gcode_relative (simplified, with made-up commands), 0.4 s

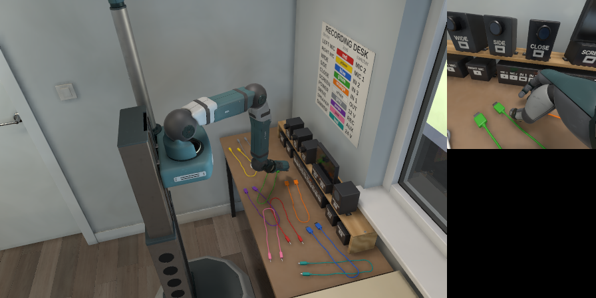R 521 257 63, 13 57 -81, 98 -22 0, 18, tips 15 24 124, 15 70 125, 6 44 75. Base. Camera 60 -997 1219, 11 79 -60, 97 -21 -9

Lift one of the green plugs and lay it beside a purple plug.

G91 G1 X1.3 Y-0.4 Z-12.4 A0.1 B0.0 C-0.4 S18.3
